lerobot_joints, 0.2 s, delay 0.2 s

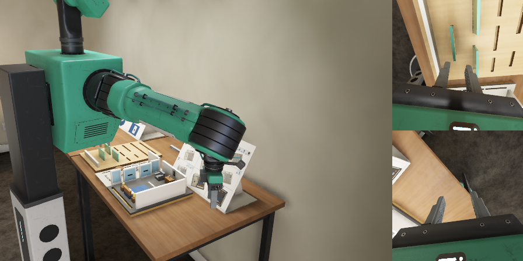R joints 67 92 -100 134 -114 66 84, 320 -421 154, 0 0 -100, -61 -79 0, 52. L joints 78 81 -118 131 60 -62 -54, 337 376 111, 0 0 -100, 92 -38 0, 30. Torso joints 766. Base. Camera -410 -1091 757, 65 68 -33, 73 -68 3
{"right_j1.pos": 66.6, "right_j2.pos": 92.1, "right_j3.pos": -99.7, "right_j4.pos": 133.5, "right_j5.pos": -113.8, "right_j6.pos": 65.9, "right_j7.pos": 83.8, "right_grip.pos": 47, "left_j1.pos": 78.1, "left_j2.pos": 80.7, "left_j3.pos": -118.0, "left_j4.pos": 130.8, "left_j5.pos": 60.0, "left_j6.pos": -62.2, "left_j7.pos": -54.4, "left_grip.pos": 28, "t1.pos": 765.6, "forward.pos": 0.0, "left.pos": 0.0, "turn_left.pos": 0.0}

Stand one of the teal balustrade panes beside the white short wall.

{"right_j1.pos": 66.7, "right_j2.pos": 92.1, "right_j3.pos": -99.7, "right_j4.pos": 133.5, "right_j5.pos": -113.8, "right_j6.pos": 65.9, "right_j7.pos": 83.8, "right_grip.pos": 47, "left_j1.pos": 75.2, "left_j2.pos": 83.4, "left_j3.pos": -117.8, "left_j4.pos": 126.4, "left_j5.pos": 59.7, "left_j6.pos": -58.3, "left_j7.pos": -45.2, "left_grip.pos": 28, "t1.pos": 765.6, "forward.pos": 0.0, "left.pos": 0.1, "turn_left.pos": 0.0}
